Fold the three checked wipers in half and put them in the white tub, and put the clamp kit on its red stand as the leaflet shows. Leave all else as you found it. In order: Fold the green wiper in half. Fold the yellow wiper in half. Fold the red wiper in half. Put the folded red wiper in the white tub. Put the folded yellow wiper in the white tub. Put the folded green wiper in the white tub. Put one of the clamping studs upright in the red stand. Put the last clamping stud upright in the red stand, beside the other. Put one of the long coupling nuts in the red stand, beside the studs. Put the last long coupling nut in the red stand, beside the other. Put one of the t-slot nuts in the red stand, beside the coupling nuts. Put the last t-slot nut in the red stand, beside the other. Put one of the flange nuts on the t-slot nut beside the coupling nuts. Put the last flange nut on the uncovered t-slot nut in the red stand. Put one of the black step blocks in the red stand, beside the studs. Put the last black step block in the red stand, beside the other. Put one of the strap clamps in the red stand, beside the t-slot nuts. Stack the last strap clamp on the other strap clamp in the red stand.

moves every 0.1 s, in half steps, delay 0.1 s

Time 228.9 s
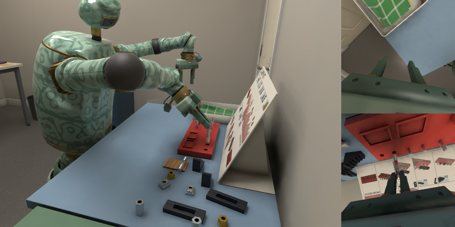C521 R536583442569569480528500596010e474526387 L522575556500600500409500458055e479531614

hold
hold
R500498500
hold
hold
hold
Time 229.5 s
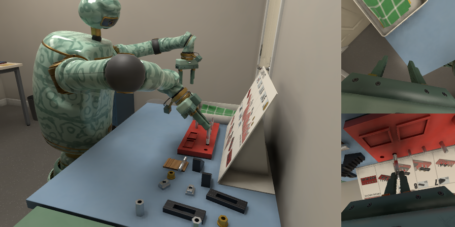C521 R536584442569570480528500596010e474527387 L522575556500600500409500458055e479531614

hold
R498500501
R497500502
hold
R497500499
R497504499
R497506499
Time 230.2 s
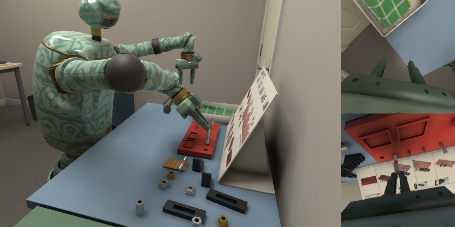C521 R535585442569569480528500596010e474527387 L522575556500600500409500458055e479531614

R500506500
R500506500e504494507
R498508501
R498504501500500500500
R497504499
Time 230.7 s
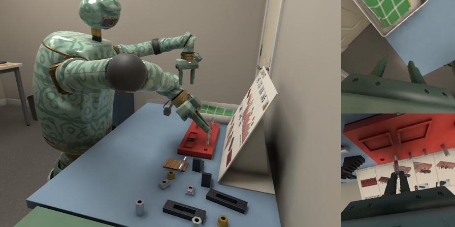C521 R536587442569569480528500596010e475527387 L522575556500600500409500458055e479531614

R497506499e503494505
R498506501e503492505
R498506501e503494505
R498504501e502494503
R497506499e501496502
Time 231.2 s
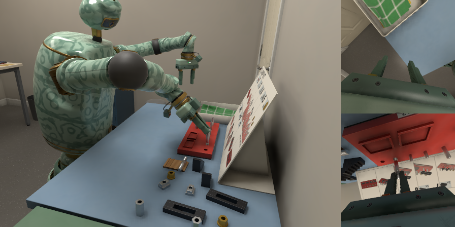C521 R536588442569569480528500596010e475526388 L522575556500600500409500458055e479531614

R497506499e501498502
R498506501e502496503
R498506501e503496505
R498498501e500500500
Re499504498
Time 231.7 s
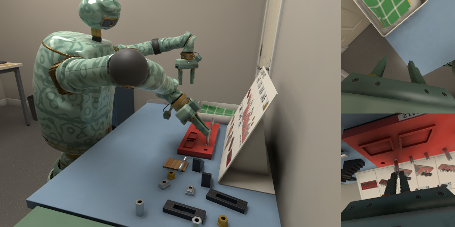C521 R536589442570569480528500596010e476524389 L521575556500600500409500458055e479531614

hold
hold
hold
hold
R499500498500500500514
